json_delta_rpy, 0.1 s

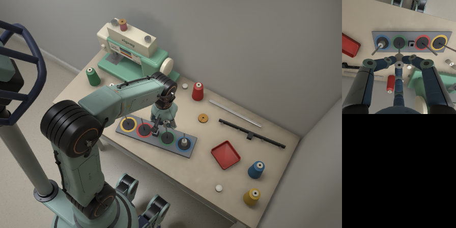R 335 -31 179, 0 -1 -100, 29 96 -1, 15, tips 0 -16 145, 14 8 145, -14 7 144. Base. Camera -53 -358 1230, 36 28 -89, 56 -83 -3

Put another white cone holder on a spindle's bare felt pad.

{"arm": {"position": {"x": -0.2, "y": 0.1, "z": -2.5}, "grip": 0.01}}
